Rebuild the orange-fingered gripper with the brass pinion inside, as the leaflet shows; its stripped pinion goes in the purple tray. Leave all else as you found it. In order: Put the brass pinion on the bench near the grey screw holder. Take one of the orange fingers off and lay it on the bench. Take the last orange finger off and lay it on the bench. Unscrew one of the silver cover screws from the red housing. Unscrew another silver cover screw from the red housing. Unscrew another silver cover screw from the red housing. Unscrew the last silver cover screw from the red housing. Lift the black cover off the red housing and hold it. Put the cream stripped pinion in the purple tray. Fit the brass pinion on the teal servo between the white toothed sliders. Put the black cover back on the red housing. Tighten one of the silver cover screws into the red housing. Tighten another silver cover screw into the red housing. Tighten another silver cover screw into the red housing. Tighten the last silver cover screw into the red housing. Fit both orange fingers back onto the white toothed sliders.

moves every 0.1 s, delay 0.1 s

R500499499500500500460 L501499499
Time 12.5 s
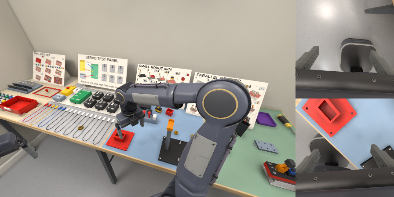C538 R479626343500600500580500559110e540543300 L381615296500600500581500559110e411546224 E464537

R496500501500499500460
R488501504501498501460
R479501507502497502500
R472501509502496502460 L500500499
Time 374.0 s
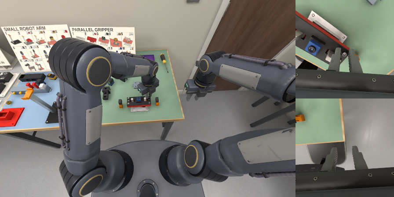C559 R557631330500600500600500507032e579536264 L502654350500600500574500567016e468546299 E496558

L498500498500465500500
L499500499500487500500
hold
hold
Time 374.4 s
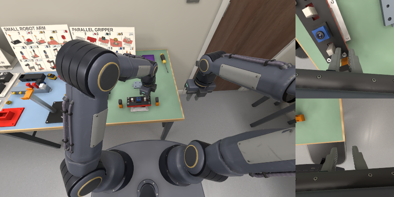C559 R557631330500600500600500507032e579536264 L502654349500600500540500592016e473546296 E496558

L499499499500501500490
hold
hold
hold
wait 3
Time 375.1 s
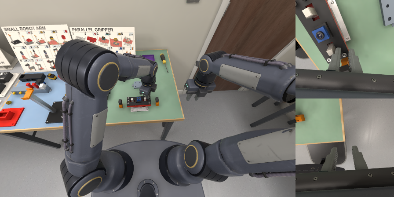C559 R557631330500600500600500507032e579536264 L502654349500600500541500591016e473546296 E496558

hold
L500499499501504500500
L501500500501524500500
L501500500500545500500
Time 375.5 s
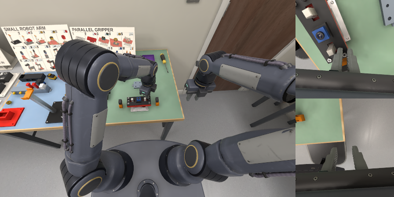C559 R557631330500600500600500507032e579536264 L502654349500600500543500590009e473546296 E496558

L502500500500556500500
L502500500500559500500
L502500499500559500500
L502500499499558500500
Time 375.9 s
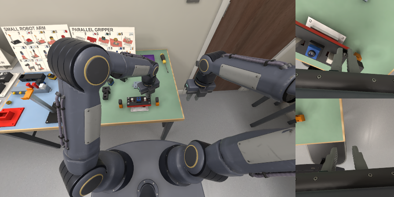C558 R557627334500600500600500508032e579532267 L502651353500600501593500537009e466543303 E496558

L502500498499560500500
L502500497500559500500
L502500497500559500500
L501500497499554500500
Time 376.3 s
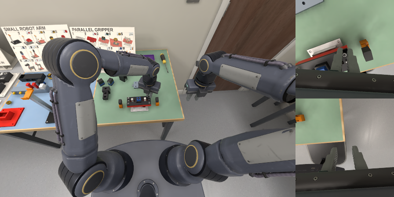C558 R557627334500600500600500508032e579532267 L503651353500600500593500463009e459545308 E496558

L501499497499534500500
L500499498500513500500
hold
hold
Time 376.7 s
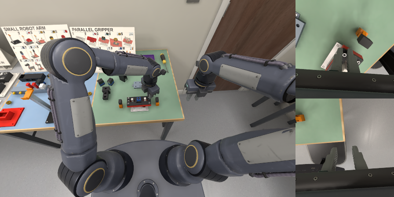C558 R557627333500600500600500508032e579532267 L504651352500600500554500416009e455547311 E496558

L499499499500499500507
hold
hold
hold
L499500499500496499500
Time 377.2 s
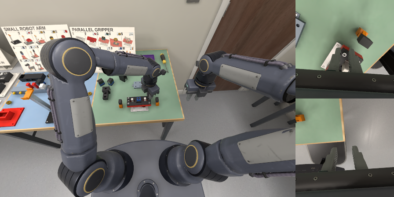C559 R557631330500600500600500507032e579536264 L504654349500600500553500415016e455551308 E496558

L499500500500476499500
L498499501500455500500
L498499501500444500500
L497499500500442500500
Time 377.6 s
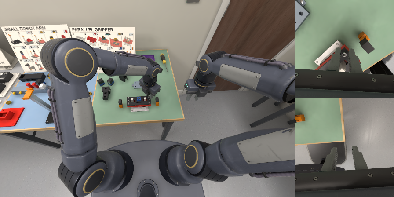C559 R557631330500600500600500507032e579536264 L504655350500600500579500438016e458550306 E496558

L496499500500441500500
L496499499500442500500
L496500498500442500500
L497500498500442500500
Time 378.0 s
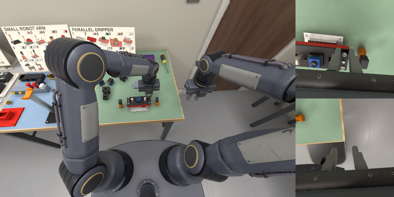C559 R557631330500600500600500507032e579536264 L503654350500600500598500520016e465547301 E496558

L497499497500442500500
L498499497500446500500
L498499498500465500500
L499500499500488500500
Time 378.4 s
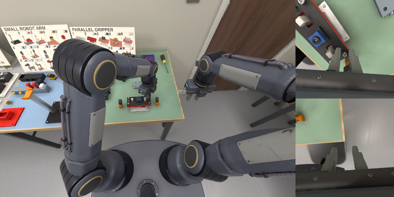C559 R557631330500600500600500507032e579536264 L502654349500600500550500586016e472546296 E496558

hold
L499499499501500500500
hold
hold
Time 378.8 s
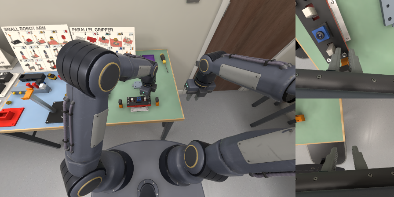C559 R557631330500600500600500507032e579536264 L502654349500600500540500591016e473546296 E496558

L500500499500500500490
hold
hold
L499499499
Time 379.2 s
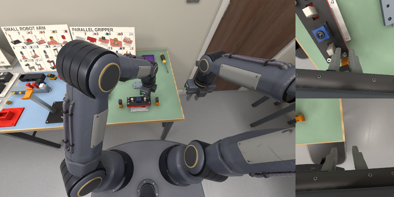C559 R557631330500600500600500507032e579536264 L502655349500600500540500592016e473546296 E496558

hold
hold
L499499499500504500500
L500499500500524500500
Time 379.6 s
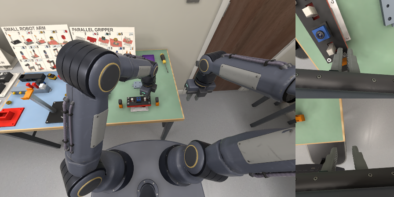C559 R557631330500600500600500507032e579536264 L502655349500600500541500591009e473546296 E496558

L500499501500546500500
L501499501500557500500
L502499501500558500500
L502499500500558500500
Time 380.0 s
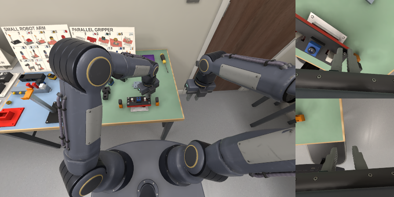C559 R557631330500600500600500507032e579536264 L503655350500600500588500547009e468547299 E496558

L502499500500559500500
L502499499500558500500
L502499499500558500500
L502499498500559500500
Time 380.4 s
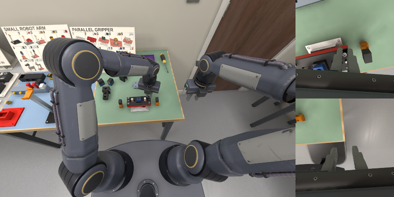C559 R557631330500600500600500507032e579536264 L504655350500600501593500463009e461548304 E496558

L502499498500555500500
L501499498500536500500
hold
hold
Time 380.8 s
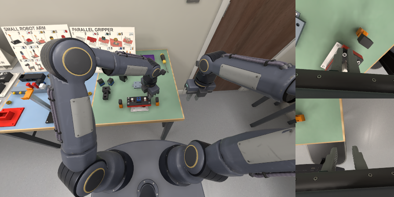C559 R557631330500600500600500507032e579536264 L504655349500600500553500415009e456551308 E496558

hold
L500499499500500500507
hold
hold
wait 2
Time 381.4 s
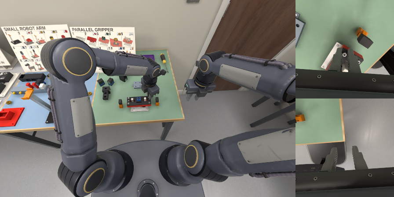C559 R557631330500600500600500507032e579536264 L505655349500600500553500415016e456551308 E496558

hold
L499500500500487500500
L498500501500464499500
L497499501500447499500
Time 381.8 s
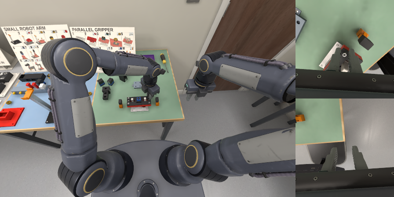C559 R557631330500600500600500507032e579536264 L505655350500600500565500424016e456551308 E496558

L497499500500443500500
L497499500500442500500
L497499499500441500500
L496499498500441500500
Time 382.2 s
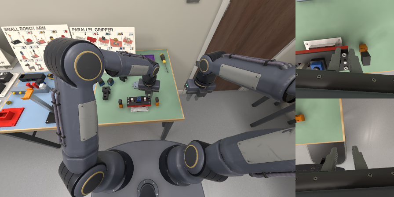C559 R557631330500600500600500507032e579536264 L503655350500600500600500498016e462548303 E496558

L496500498500442500500
L497500498500441500500
L497499497500441500500
L498499497500454500500e511499492
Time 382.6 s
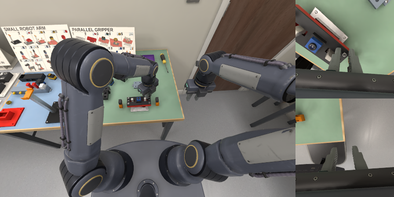C559 R557631330500600500600500507032e579536264 L502655350500600500566500575016e470546298 E496558

L498499498500478500500
hold
hold
L500500499
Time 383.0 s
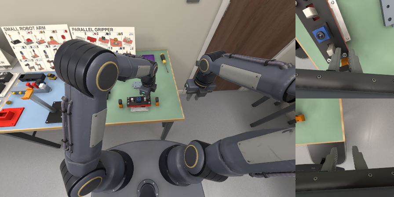C559 R557631330500600500600500507032e579536264 L502654349500600500540500592016e472546296 E496558

L500500499500500500490
hold
hold
hold
hold
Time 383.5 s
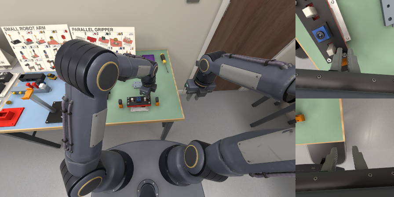C559 R557631330500600500600500507032e579536264 L502654349500600500540500592010e473546296 E496558

hold
L500499500501513500500
L501499501500536500500
L501500501500553499500
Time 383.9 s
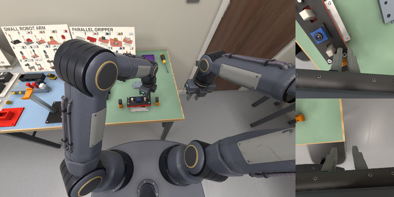C559 R557631330500600500600500507032e579536264 L502654349499600500552500585010e472546297 E496558

L502500501500559499500
L502500500500559500500
L503500500500559500500
L503500499500559500500
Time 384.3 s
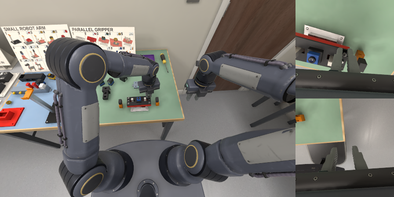C559 R557631330500600500600500507032e579536264 L503655350500600500599500516010e465547301 E496558

L503500499500558500500
L502500498500558499500
L502500497500559499500
L502499498500545500500
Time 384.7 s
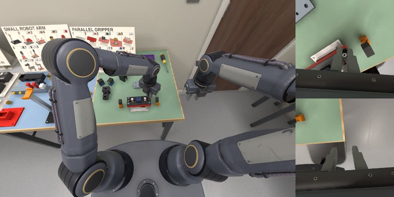C559 R557631330500600500600500507032e579536264 L504655350500600500576500436010e458550306 E496558

L501499498500523500500
hold
hold
L500499499500500500510
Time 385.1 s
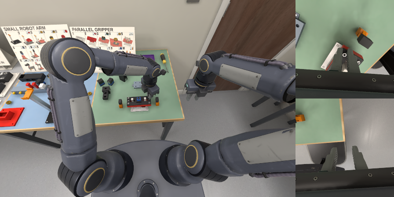C559 R557631330500600500600500507032e579536264 L505655349500600500553500415010e455551308 E496558

L500499499500500500506
hold
hold
hold
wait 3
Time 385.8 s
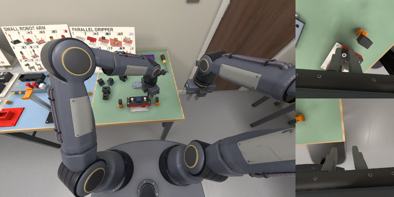C559 R557631330500600500600500507032e579536264 L505654349500600500553500415016e455551308 E496558

L499500500500496500500
L498500500500476500500
L498500500500454500500
L497499501500443500500
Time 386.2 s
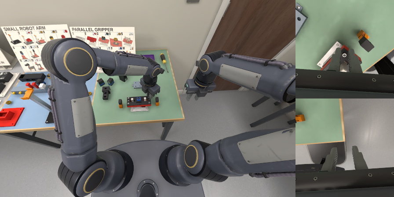C559 R557631330500600500600500507032e579536264 L504655350500600500571500430016e456551308 E496558

L497499501500441500500
L496499500500441499500
L496500499501442500500
L496500498500442500500
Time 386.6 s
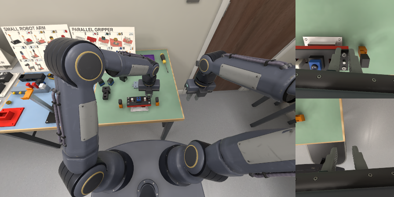C559 R557631330500600500600500507032e579536264 L503655350500600500600500509016e462548303 E496558

L497499497500442500500
L497499497500442500500
L498499497500445500500
L498500498500465500500
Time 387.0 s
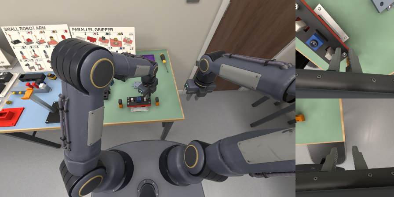C559 R557631330500600500600500507032e579536264 L502655350500600500558500581016e470546298 E496558

L499500499500488500500
hold
hold
L499499499500500500484
hold
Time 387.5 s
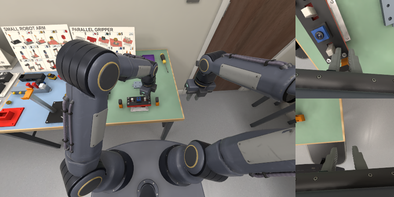C559 R557631330500600500600500507032e579536264 L502655349500600500541500591016e473546296 E496558

hold
hold
hold
L500499499
L500499499501504500500
